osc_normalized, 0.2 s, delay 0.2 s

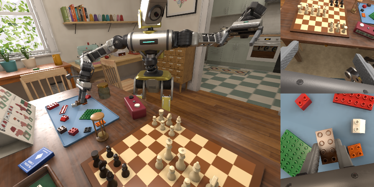R 393 -386 67, 33 -22 -92, -56 -83 0, 30. L 266 434 352, 62 -50 -61, -65 -76 -4, 110. Base. Camera 986 155 428, -87 -23 -43, -23 97 -6

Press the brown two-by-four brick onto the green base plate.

[0.071, 0.105, -0.009, 0.000, 0.003, 0.223, 0.98, 0.000, 0.000, 0.000, 0.000, 0.000, 0.000, -1.00, 0.000, 0.000, 0.000]
